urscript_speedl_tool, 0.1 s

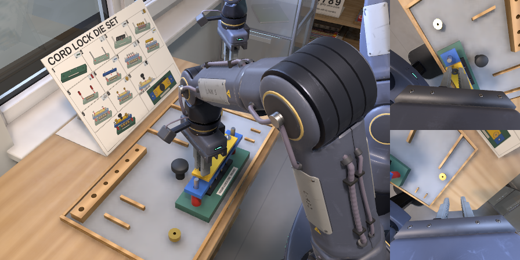R 102 579 930, 0 100 0, -28 0 96, 28. L 16 613 558, 0 100 0, -51 0 86, 16. Base. Camera 740, 0 67 74, 100 0 0

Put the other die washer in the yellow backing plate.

speedl(in_tool([0.000, 0.000, 0.000, 0.00, 0.00, 0.00]), a=5) # right
rq_move(190) # right
speedl(in_tool([0.000, 0.000, 0.000, 0.00, 0.00, 0.00]), a=5) # left
rq_move(232) # left
set_base([0.000, 0.000, 0.00])
